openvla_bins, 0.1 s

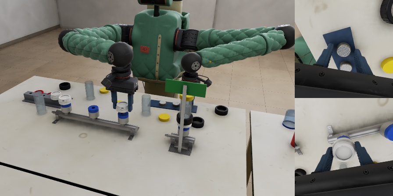R -94 33 978, -1 88 48, -95 -16 28, 52. L 186 31 1185, -1 88 48, -69 34 -63, 50. Base. Camera 612, 1 -88 -48

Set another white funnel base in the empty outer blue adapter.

128 131 130 128 128 128 92 128 128 128 128 128 128 115 128 128 128
